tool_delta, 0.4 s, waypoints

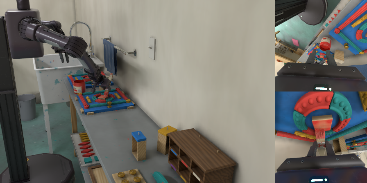R -206 637 1806, 29 70 66, -91 0 41, 29. L -535 500 2030, 28 85 -45, 62 20 76, 34. Base. Camera 719, 0 34 94, 100 0 0

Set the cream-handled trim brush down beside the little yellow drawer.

R519500482500500500473 L500500500 B500500500
